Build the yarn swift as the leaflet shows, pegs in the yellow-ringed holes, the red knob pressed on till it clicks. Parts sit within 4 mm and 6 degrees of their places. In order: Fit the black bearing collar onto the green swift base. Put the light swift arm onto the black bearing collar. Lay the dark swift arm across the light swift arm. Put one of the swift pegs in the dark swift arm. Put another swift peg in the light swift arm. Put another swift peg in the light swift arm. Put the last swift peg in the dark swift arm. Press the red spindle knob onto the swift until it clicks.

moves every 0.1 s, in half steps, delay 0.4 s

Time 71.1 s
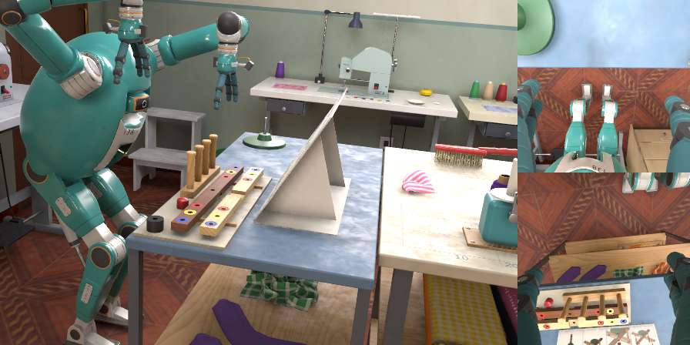C518 R415561628501600499528500596126t500425646i512574647m488574647e347521603 L476585682500600500472500404126t500575645i512426647m488426647e478537756

hold
R500494500e494488508 L500494500
R498480501499500498500e486464520 L500478500499500498500e499494498
R496464501e480442528 L498460501e497482497
R496450501499500498500e480430533 L498448501e493470498
R498442501e482426534 L498440501499500498500e489462498
R498450501e486432526 L500448500e487460498
R498458501e488438519 L500458500e487460498
R499460498e490438519 L500462500e485462499
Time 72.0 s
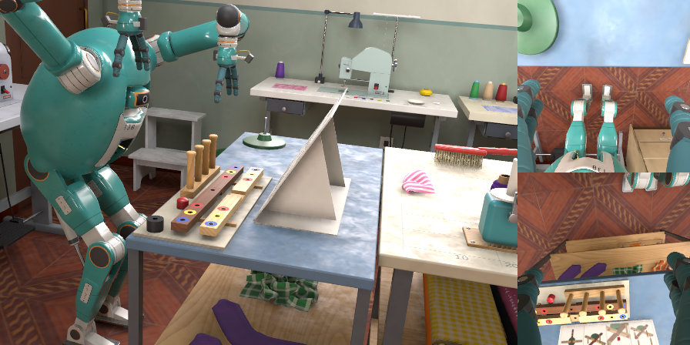C518 R415555628502600499528500596126t500425646i512574647m488574647e344514607 L476579682501600500472500404126t500575645i512426647m488426647e478535756

R501462497e491436522 L500462500e483462500
R502470499e493434524 L500472500501500502500e483466500
R504484499501500502500e501438521 L502490499e485478499
R506500498e505462513 L504506499501500502500e493498498
L504510501501500502500
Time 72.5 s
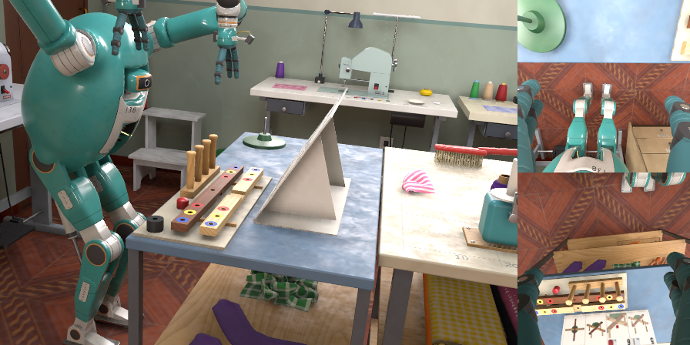C518 R414542628502600499528500596126t500425646i512574647m488574647e341496614 L476565682502600500472500404126t500575645i512426647m488426647e474524756

hold
hold
hold
B502500503
B508500513
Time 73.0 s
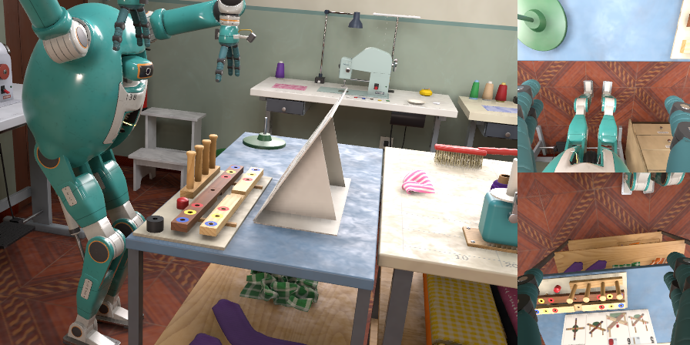C518 R415540627500600499528500596126t500425646i512574647m488574647e341483619 L476565682499600500472500404126t500575645i512426647m488426647e471521755

L502500499 B518500529
B528501546
B535502558
B539502564
B539502565
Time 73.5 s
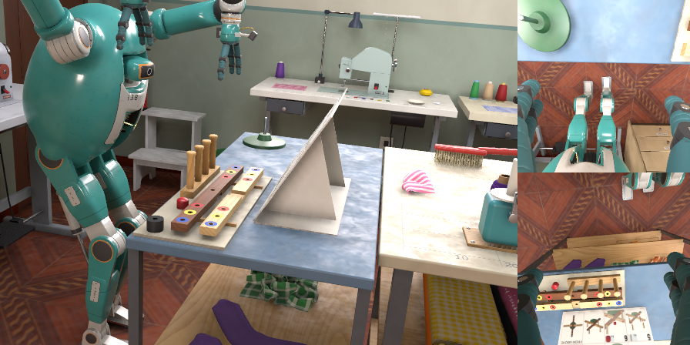C518 R419539628501600499525500597126t500425646i512574647m488574647e344484618 L479563684500600500474500403126t500575645i512426647m488426647e472520757

B536502561
B530501551
B522500537
B512500520
hold
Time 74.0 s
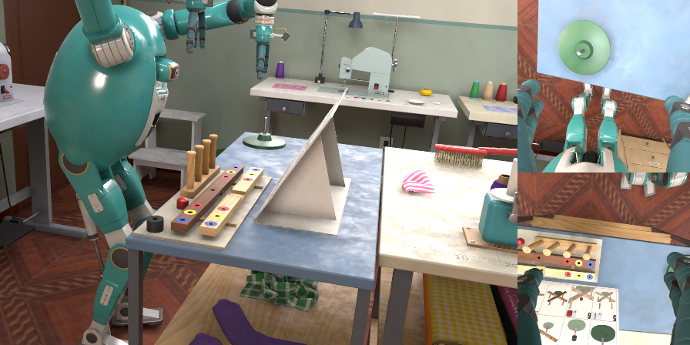C518 R460539639501600500503500600126t500425646i512574647m488574647e385484612 L505564707500600500497500400126t500575645i512426647m488426647e481520775

hold
hold
hold
hold
hold
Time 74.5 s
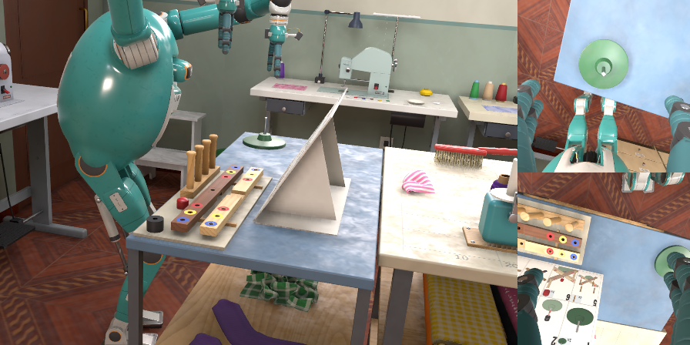C518 R476539646501600500493500600126t500425646i512574647m488574647e409483613 L514564718500600500506500400126t500575645i512426647m488426647e485520786

hold
hold
hold
hold
R498496488t500508500i500492500m500492500e502516482 L494500513500498500500
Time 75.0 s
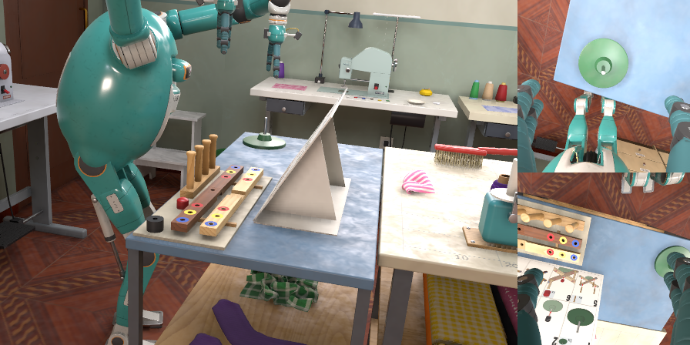C518 R475539646501600500494500600126t500425646i512574647m488574647e408484613 L514564718500600500506500400126t500575645i512426647m488426647e485520786

R495494472t500512500i500488500m500488500e505534460 L489500529500494500500
R490504453t500511500i500489500m500489500e506556439 L484500544500490500500
R487516439t500509499i500490499m500490499e494560441 L477498557500488500500
R486530422t500507500i500489500m500489500e472546463 L472500571500486500500
R482536411t500506500i500489500m500489500 L469500581500484500500
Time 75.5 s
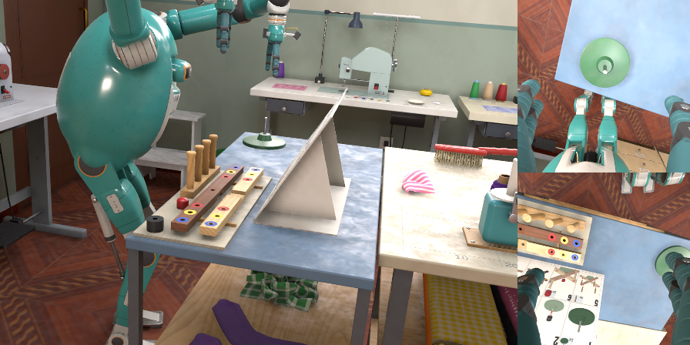C518 R475539645501600500494500600126t500427646i512572647m488572647e408485611 L514564719500600500506500400126t500575645i512426647m488426647e485520787

R480538405t500506500i500488500m500488500e447520493 L466500584501484502500
R480540407t500507500i500489500m500489500e453522493 L465500582501484502500
R481546405t500507500i500490500m500490500e459516497 L469500581501484502500
R481546405t500508500i500495500m500495500e466520495 L469500581501484502500
R480546407498500501500t500508500i500496500m500496500e473520495 L468500583501484502500
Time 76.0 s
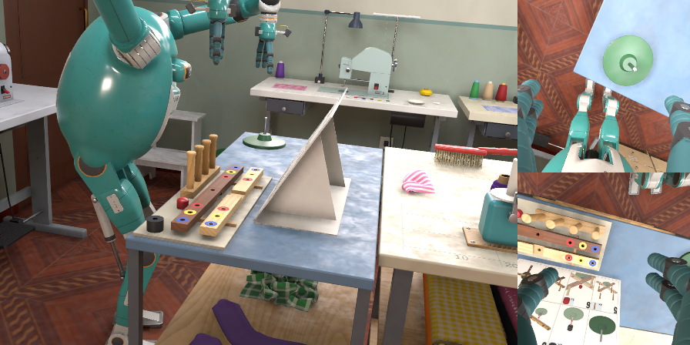C518 R471545625502600501494499600092t500443646i512552647m488552647e402497600 L506564738501600500520500402126t500575645i512426647m488426647e481520805

R480546407t500509500i500498500m500498500e479512501 L466502584501484502500
R480546407t500503500i500494500m500494500e484504503 L467498581500484500500
R481548409498500501500t500499500i500499500m500499500e492504501 L467498581500484500500
R481548409t500503500i500497500m500497500e499506496 L468500583501484502500
R483550409t500503500i500502500m500502500e504510494 L468502583503484501500
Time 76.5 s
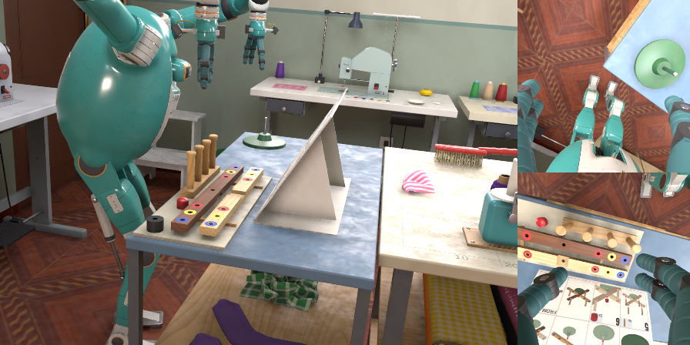C518 R466557599501600501494499600070t500454646i512541647m488541647e392503598 L498564761500600500535500406126t500575645i512426647m488426647e470521827

R483550410e509510490 L467498581503484501500
R482550411e515512488 L467500581501482502500
R482550411498500501500e521508488 L470498583500482500500
R482554413 L469502581501484502500
R484552412 L471500569501488502500
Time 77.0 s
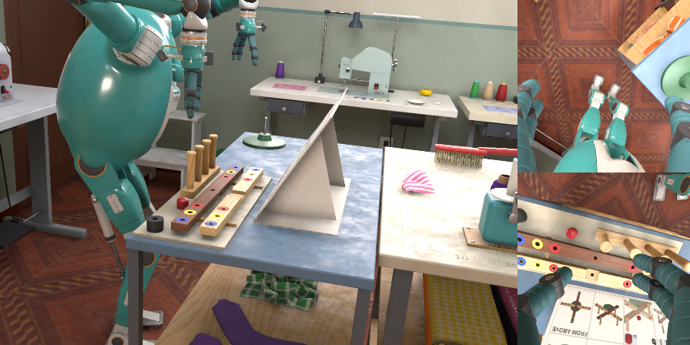C518 R461571574501600501494499600063t500458646i512539647m488539647e390505597 L489564784500600500548500413126t500575645i512426647m488426647e452520845

R484554412 L477500555500490500500
R483556415 L485500537502492499500
R483556415 L492500524503494501500
R485558416 L496500512
R487560420 L499500504
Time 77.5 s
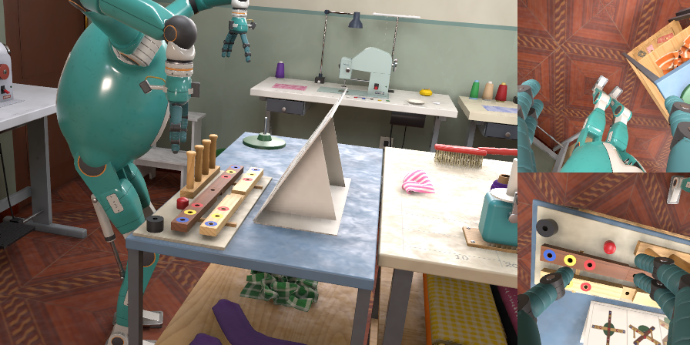C518 R457585550500600501494499600064t500459646i512540647m488540647e397509593 L481564805500600499561500420126t500575645i512426647m488426647e430519856

R488556436498498501500 L500500500500500500500
R492548452
R495538472
R498528488
R499514496
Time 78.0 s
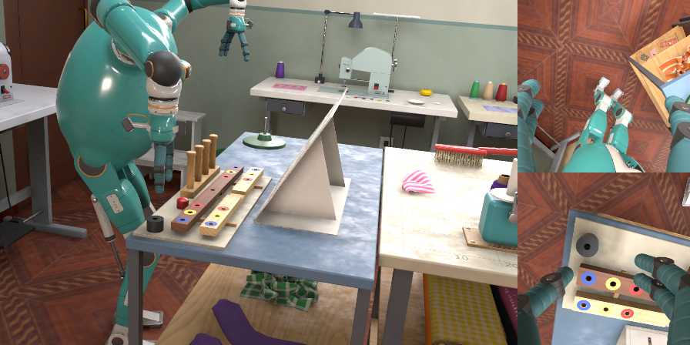C518 R452601528500600501493499600064t500459646i512540647m488540647e412518587 L479564809500600500563500423126t500575645i512426647m488426647e423519857

R500504500498500501500
hold
R500500500
hold
hold
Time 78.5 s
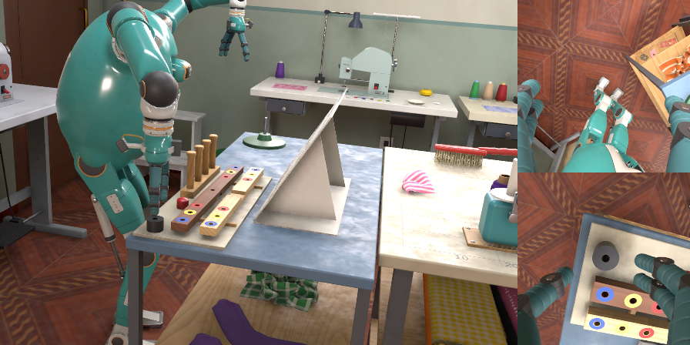C518 R451609523500600501493499600064t500459646i512540647m488540647e422524586 L479564809500600500563500423126t500575645i512426647m488426647e423519857

R499520503t500504500i500496500m500496500
R497542503t500512500i500488500m500488500
R496548501t500512500
R497540499t500512500i500488500m500488500
R500526500t500512500i500488500m500488500
R500514500t500508498i500494499m500494499
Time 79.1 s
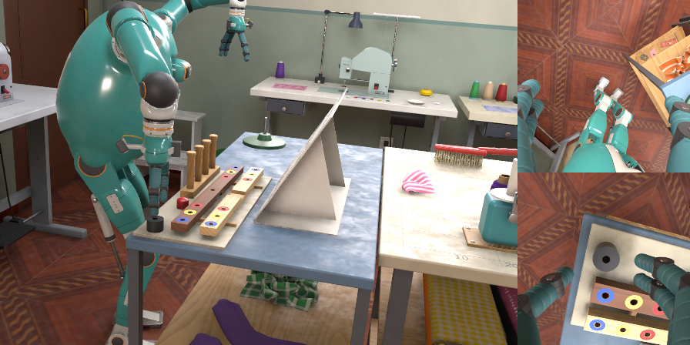C518 R451610523500600500493500600063t500459646i512540647m488540647e422525586 L479564809500600500563500423126t500575645i512426647m488426647e423519857

R500506500t500504500i500497500m500497500
Rt500504499i500497499m500497499
Rt500511497i500491498m500491498
Rt500518493i500485495m500485495
Rt500520492i500484495m500484495
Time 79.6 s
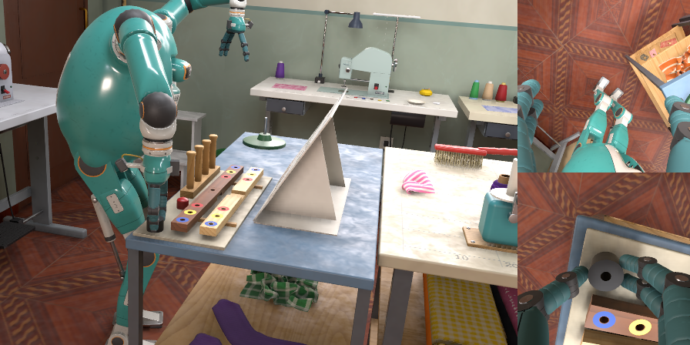C518 R451620523500600500493500600029t500476646i512523647m488523647e426528585 L479564809500600500563500423126t500575645i512426647m488426647e423519857

Rt500518493i500486496
Rt500517494i500487496m500486496
Rt500516494m500487496
Ri500488496
R500498500t500515495m500488497
R500488500
R500474500i500489497
R500458500
R500446500t500514495m500489496
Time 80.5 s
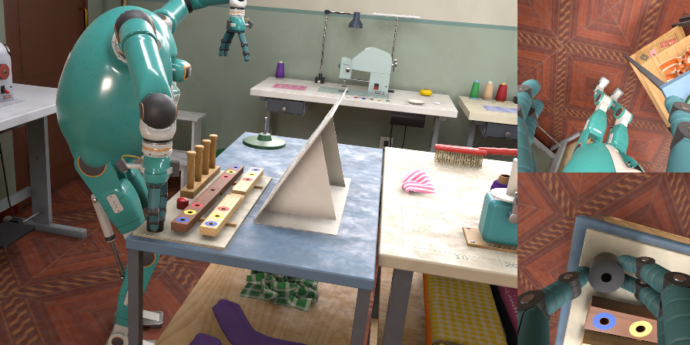C518 R451620523500600500493500600026t500479645i512522646m488522646e427529585 L479564809500600500563500423126t500575645i512426647m488426647e423519857

R500446500
R498454501t500513496i500490497m500489497
R500472500
hold
hold
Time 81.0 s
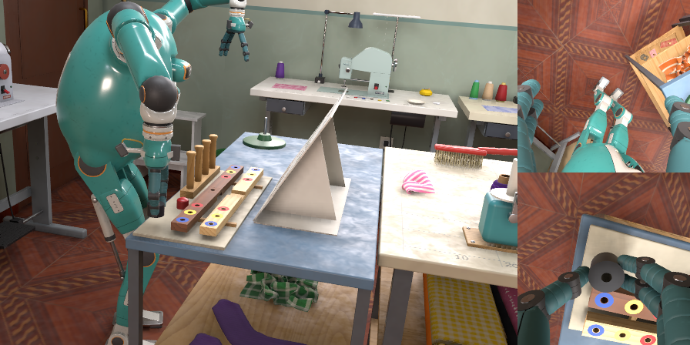C518 R451611523500600500493500600026t500478645i512522646m488522647e422525586 L479564809500600500563500423126t500575645i512426647m488426647e423519857

Rm500490497
R501498502t500512496i500491497
R506484511
R514472523
R527466541
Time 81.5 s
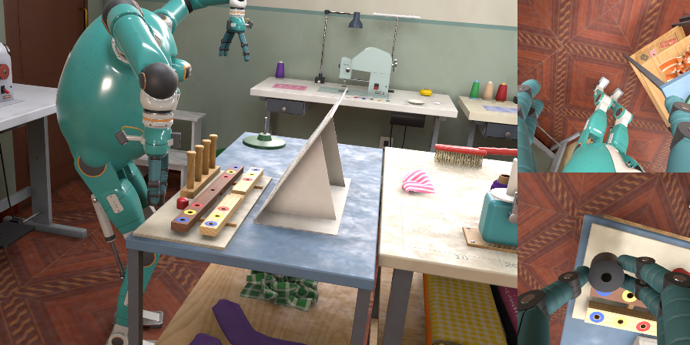C518 R451605523500600500493500600026t500478645i512522646m488522647e419522586 L479564809500600500563500423126t500575645i512426647m488426647e423519857

R540466560500496500500
R546470577500494500500
R549474587502492499500
R551478592502490499500
R550482593502490499500
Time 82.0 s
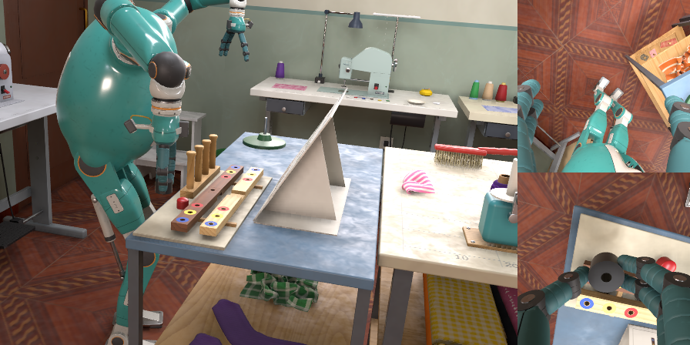C518 R454600528500600500493500600026t500478645i512522646m488522647e414519587 L479564809500600500563500423126t500575645i512426647m488426647e423519857

R546486596502488499500
R543486597502488499500
R541488598502488499500
R541488598502488499500
R537490599503486501500
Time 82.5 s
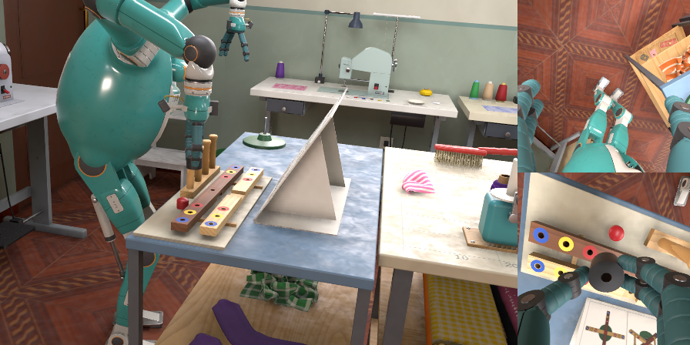C518 R469592554500600500484500599026t500478645i512522646m488522647e407512590 L479564809500600500563500423126t500575645i512426647m488426647e423519857

R535492600503486501500
R534492603502484499500e521514493
R532492603500484500500
R532494603500486500500
R529494602502486499500
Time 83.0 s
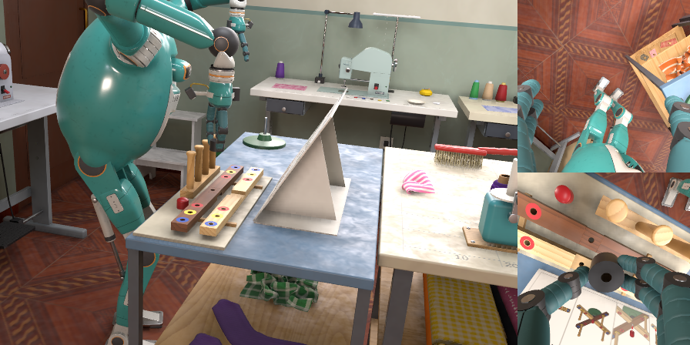C518 R479589581500600500472500596026t500478645i512522646m488522647e408510591 L479564809500600500563500423126t500575645i512426647m488426647e423519857

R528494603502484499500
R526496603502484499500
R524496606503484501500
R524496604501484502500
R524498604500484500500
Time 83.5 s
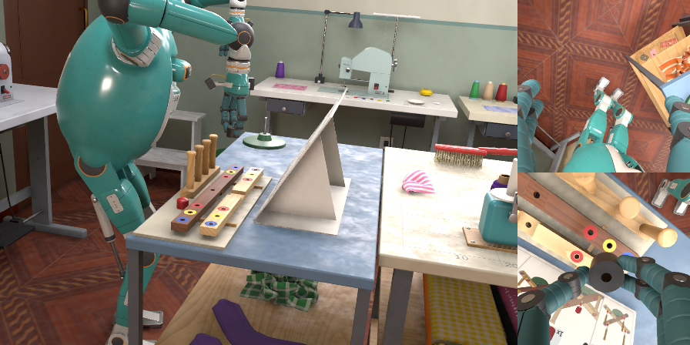C518 R488587609500600500458500591026t500478645i512522646m488522647e416514589 L479564809500600500563500423126t500575645i512426647m488426647e423519857

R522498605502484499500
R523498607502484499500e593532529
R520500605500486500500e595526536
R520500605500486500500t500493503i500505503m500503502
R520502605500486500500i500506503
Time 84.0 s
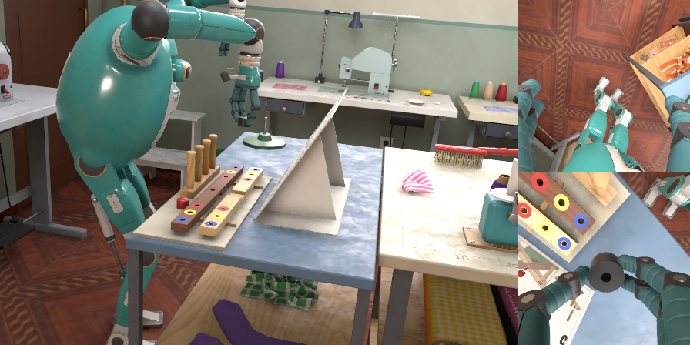C518 R494586638500600500445500583026t500478645i512522646m488522647e435523589 L479564809500600500563500423126t500575645i512426647m488426647e423519857

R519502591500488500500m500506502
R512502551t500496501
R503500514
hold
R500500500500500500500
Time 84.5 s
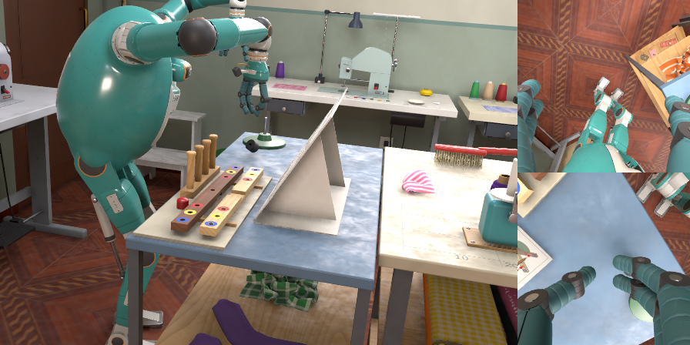C518 R499586664500600500435500576017t500483645i512518646m488517646e461531600 L479564809500600500563500423126t500575645i512426647m488426647e423519857

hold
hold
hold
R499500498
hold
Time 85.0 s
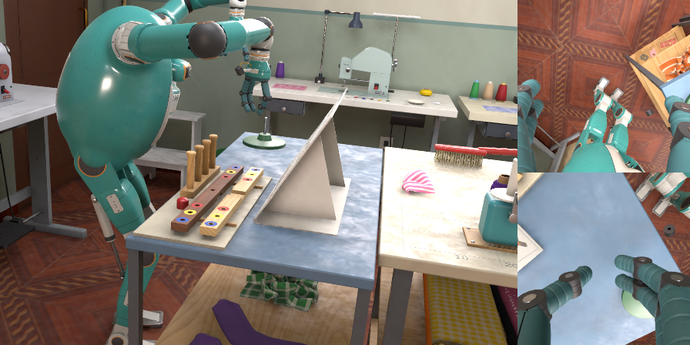C518 R501586670500600500433500574023t500479646i512519647m488520646e467533604 L479564809500600500563500423126t500575645i512426647m488426647e423519857

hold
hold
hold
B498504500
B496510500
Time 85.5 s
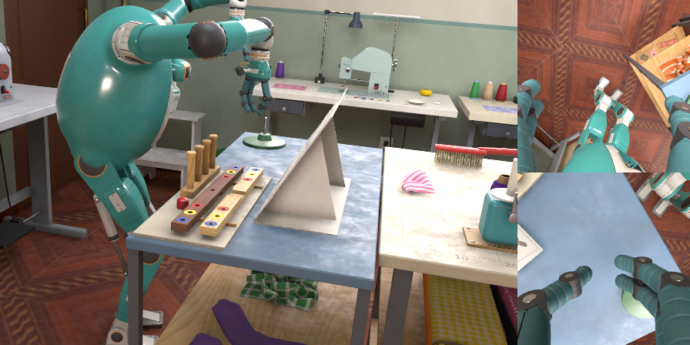C518 R501586670500600500433500574023t500479646i512519647m488520646e467533604 L479564809500600500563500423126t500575645i512426647m488426647e423519857

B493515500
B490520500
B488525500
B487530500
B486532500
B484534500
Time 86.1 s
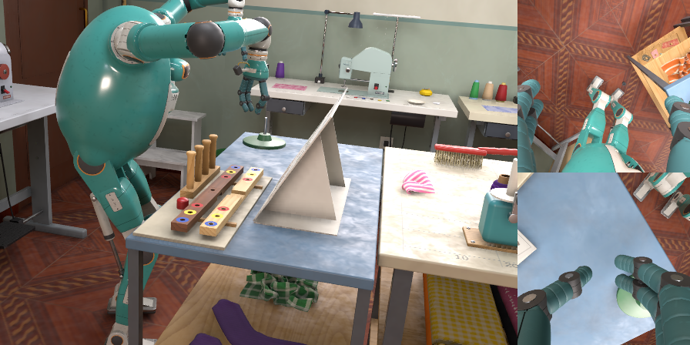C518 R499586675499600500433500574023t500479646i512519647m488520646e466533607 L477564814500600500563501423126t500575645i512426647m488426647e421519861

B484535500
B484536500
B484535500
B485533500
B486530500
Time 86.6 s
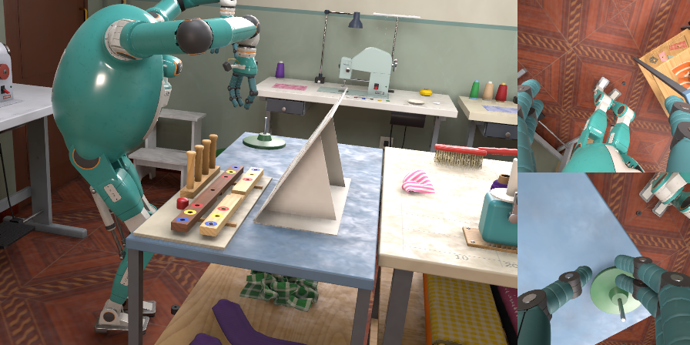C518 R490586691499600500433500574023t500479646i512519647m488520646e457533623 L468564830500600500563500423126t500575645i512426647m488426647e413519877

B488527500
B490522500
B492517500
B494512500
B497507500
